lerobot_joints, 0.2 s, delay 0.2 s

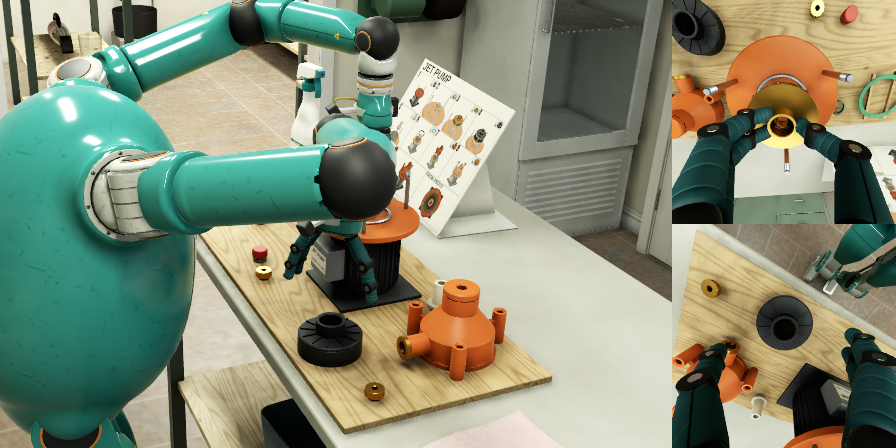R joints 106 83 -86 137 103 -79 -47, 315 -219 137, 0 0 -100, -52 85 0, 126, tips 0 -74 146, 12 74 147, -12 74 147. L joints 119 31 -80 76 -70 92 153, 465 -40 232, 0 1 -100, 15 99 1, 22, tips 0 19 144, 12 -20 146, -12 -20 146. Torso joints 473. Base. Camera -228 -1359 813, 39 82 -42, 91 -42 4
{"right_j1.pos": 105.9, "right_j2.pos": 83.5, "right_j3.pos": -85.9, "right_j4.pos": 137.5, "right_j5.pos": 102.9, "right_j6.pos": -78.5, "right_j7.pos": -47.1, "right_grip.pos": 100, "right_thumb_x.pos": 0.0, "right_thumb_y.pos": -73.6, "right_thumb_z.pos": 145.9, "right_index_x.pos": 11.5, "right_index_y.pos": 74.1, "right_index_z.pos": 146.8, "right_middle_x.pos": -11.5, "right_middle_y.pos": 74.1, "right_middle_z.pos": 146.8, "left_j1.pos": 119.0, "left_j2.pos": 30.6, "left_j3.pos": -79.8, "left_j4.pos": 76.3, "left_j5.pos": -69.6, "left_j6.pos": 92.2, "left_j7.pos": 152.7, "left_grip.pos": 17, "left_thumb_x.pos": 0.0, "left_thumb_y.pos": 19.5, "left_thumb_z.pos": 144.2, "left_index_x.pos": 11.5, "left_index_y.pos": -19.5, "left_index_z.pos": 145.6, "left_middle_x.pos": -11.5, "left_middle_y.pos": -19.8, "left_middle_z.pos": 145.9, "t1.pos": 473.0, "forward.pos": 0.0, "left.pos": 0.0, "turn_left.pos": 0.0}

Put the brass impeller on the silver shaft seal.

{"right_j1.pos": 105.8, "right_j2.pos": 83.5, "right_j3.pos": -85.9, "right_j4.pos": 137.5, "right_j5.pos": 102.9, "right_j6.pos": -78.5, "right_j7.pos": -47.1, "right_grip.pos": 84, "right_thumb_x.pos": 0.0, "right_thumb_y.pos": -60.8, "right_thumb_z.pos": 145.5, "right_index_x.pos": 11.5, "right_index_y.pos": 60.5, "right_index_z.pos": 146.5, "right_middle_x.pos": -11.5, "right_middle_y.pos": 60.5, "right_middle_z.pos": 146.6, "left_j1.pos": 118.2, "left_j2.pos": 30.8, "left_j3.pos": -80.2, "left_j4.pos": 78.3, "left_j5.pos": -70.2, "left_j6.pos": 91.0, "left_j7.pos": 154.0, "left_grip.pos": 6, "left_thumb_x.pos": 0.0, "left_thumb_y.pos": -2.7, "left_thumb_z.pos": 134.2, "left_index_x.pos": 11.5, "left_index_y.pos": -1.2, "left_index_z.pos": 138.7, "left_middle_x.pos": -11.5, "left_middle_y.pos": -0.7, "left_middle_z.pos": 138.7, "t1.pos": 473.1, "forward.pos": 0.0, "left.pos": 0.0, "turn_left.pos": 0.0}
